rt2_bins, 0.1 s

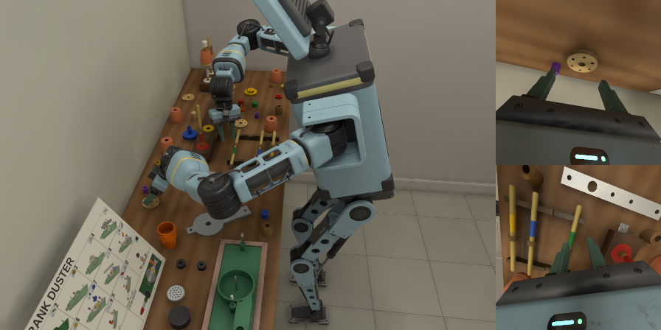R 385 -88 923, -9 18 -98, 88 48 0, 33. L 617 195 875, 58 -1 -81, 0 100 -1, 81. Base. Camera 134 1165 1877, 10 -75 -65, -99 -12 -2

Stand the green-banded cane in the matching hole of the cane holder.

0 126 126 126 139 133 119 178 128 128 128 128 128 128 67 128 128 128
